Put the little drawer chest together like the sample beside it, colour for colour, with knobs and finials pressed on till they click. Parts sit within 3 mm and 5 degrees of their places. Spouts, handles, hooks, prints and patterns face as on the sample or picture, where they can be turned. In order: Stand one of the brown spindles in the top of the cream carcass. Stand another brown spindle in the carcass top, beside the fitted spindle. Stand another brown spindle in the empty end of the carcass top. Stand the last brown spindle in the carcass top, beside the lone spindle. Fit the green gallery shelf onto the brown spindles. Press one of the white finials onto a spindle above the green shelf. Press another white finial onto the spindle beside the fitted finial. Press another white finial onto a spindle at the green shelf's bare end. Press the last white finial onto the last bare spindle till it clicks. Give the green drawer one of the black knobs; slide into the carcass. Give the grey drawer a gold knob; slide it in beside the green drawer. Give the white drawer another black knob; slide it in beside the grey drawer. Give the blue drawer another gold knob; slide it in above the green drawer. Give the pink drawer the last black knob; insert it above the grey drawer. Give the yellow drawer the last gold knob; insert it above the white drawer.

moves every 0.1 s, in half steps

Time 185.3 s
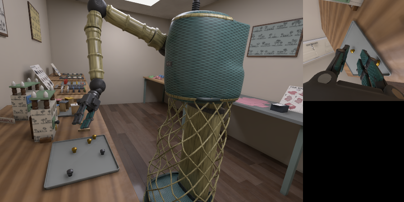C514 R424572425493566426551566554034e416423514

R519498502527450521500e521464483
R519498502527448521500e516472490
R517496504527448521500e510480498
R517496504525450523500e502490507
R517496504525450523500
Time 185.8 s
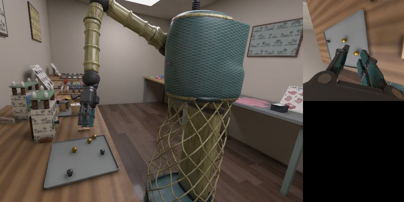C514 R429571426509583445504555584034e420416512

R517496504527448521500e487510523
R517498504527448521500e485518519
R517500504528450522500e494514498
R517502504528450522500
R517502501528450522500
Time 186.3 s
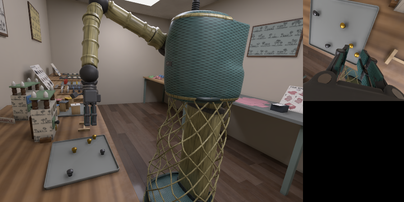C514 R433571427510595470457531585034e419419512

R517508501528452520500
R516514502525452517500
R512520504521458512500e515518453
R507522503518466509500e509520463
R504520501512476507500
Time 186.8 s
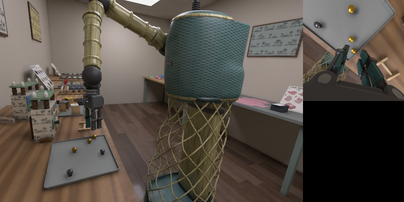C514 R436575428502600495422505562034e423421500

R503516500507486503500
R502510501
R502504501500498500500
hold
hold
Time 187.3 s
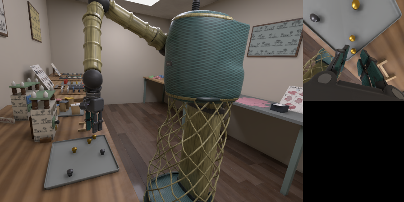C514 R437578428500600500416500554034e424423497

hold
hold
hold
R500510500
R501524498
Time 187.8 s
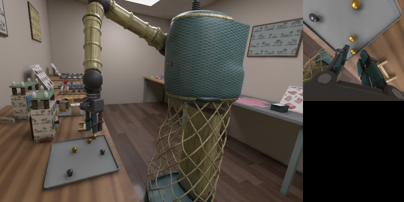C514 R437579428500600500416500554034e424423496

R501534498
R500538497e497528485
R500530500e497526488
R499520502e499516492
R502510501e499510494
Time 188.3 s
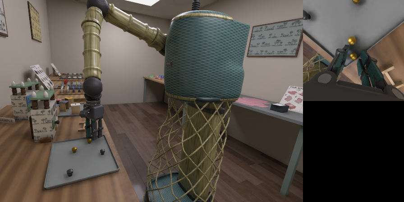C514 R437587428500600500416500554034e423429493

hold
hold
hold
R500500500500500500466
hold
hold
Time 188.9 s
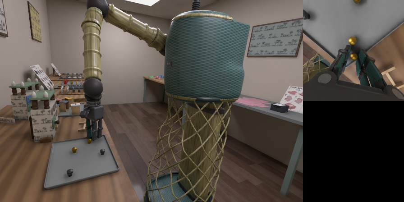C514 R437587428500600500416500554016e423430493

hold
hold
hold
R500490500
R500480500
R498462503
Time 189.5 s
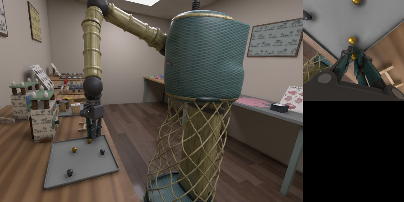C514 R437585428500600500416500554015e423428493

R495448509
R485432519500504500500e496450550
R477428532500508500500e492450565
R464434548500510500500e488452575
R453446562500512500500e488458580
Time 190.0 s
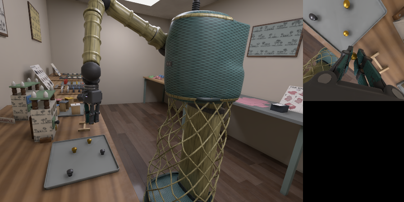C514 R432568435499600500419500558015e422415507

R443464572500514500500e485470583
R438480578500518500500e485482580
R435494581500520500500e483490576
R434500583502520501500e484496572
R434504583502520501500
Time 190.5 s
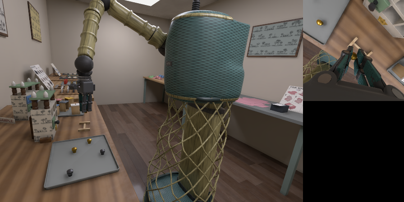C514 R415563456499600499429500571015e418410529

R434506583502520501500
R434504583502522501500e491502569
R434502583502524501500e490506574
R432498582502524501500e493504573
R431494580502524501500
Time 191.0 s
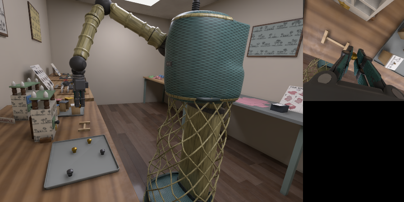C514 R397564479499600500446500584015e415411549

R429490579502526501500
R429484576502526501500e502502571
R428480573500528500500e502504571
R427480575500528500500e504504565
R425480571502528501500e505506561
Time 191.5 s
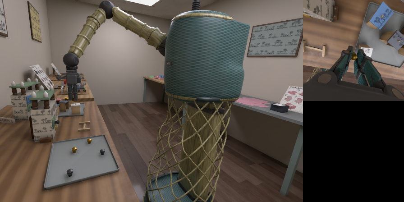C514 R377561501499600500469500595015e416412569

R425480568502528501500
R423482567500526500500
R425490565500524500500e501518544
R428504561500518500500e496528537
R439516551500514500500e491532524
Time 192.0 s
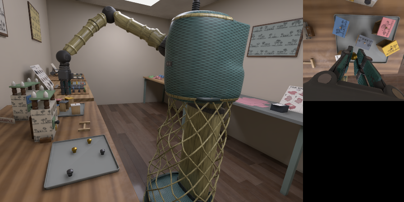C514 R358557518500600500490500600015e416417582

R456526536500510500500e488532511
R471532523e488530503
R485526509500502503500e491520495
R496518502
R500506500
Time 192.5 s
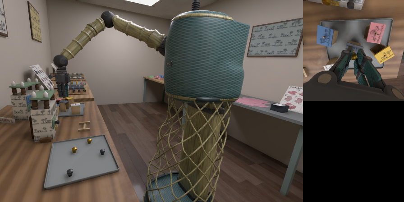C514 R349565525500600500497500600015e414424584

hold
hold
R501500498
hold
hold
hold
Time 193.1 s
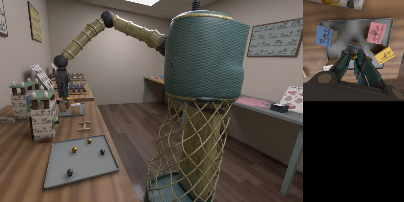C514 R349565526500600500497500600015e414424583

hold
hold
R501502498
R501508498
R500512500
R500512500
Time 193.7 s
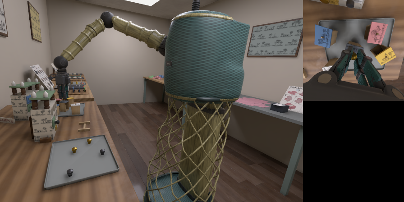C514 R349567526500600500497500600015e413425583

R501512498
R501512498
R501510498
R501506498
hold
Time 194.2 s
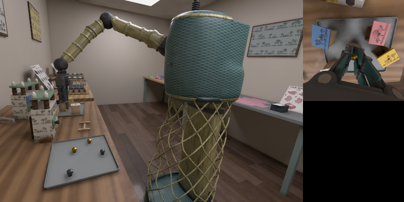C514 R349570525500600500497500600015e412427582

R502500501
hold
hold
R501504498
R501510498
R501516498
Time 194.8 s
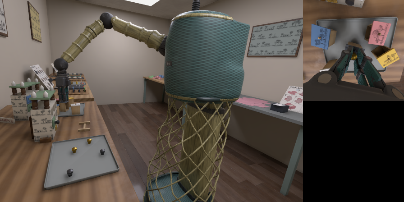C514 R349570526500600500497500600015e412427581

R501522498
R501526498
R503528500
R503530500
hold
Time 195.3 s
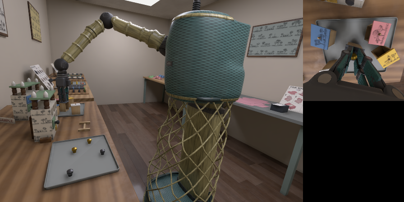C514 R349571525499600500497500600015e412427581

hold
hold
R501518498
R501512498e497514507
R503504500e500506510
R502496501
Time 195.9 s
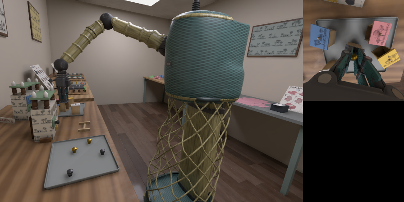C514 R349571525500600500497500600014e412428582

R501490498
R503486500
R503488500
hold
hold
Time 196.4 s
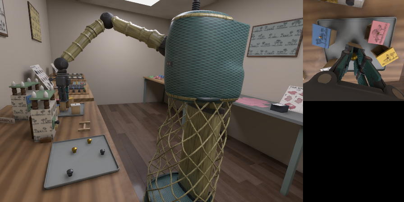C514 R349569526500600500497500600014e412427583

hold
hold
R501498496
hold
R501492498
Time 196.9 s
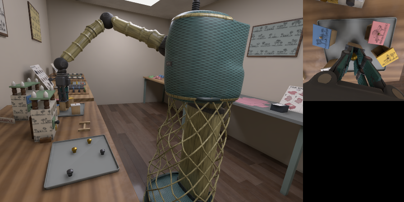C514 R349569525500600500497500600014e412427582

R502480501
R503460500
R504440498497502500500
R512420494493506499500e529460541
R520408491488510498500e534458553
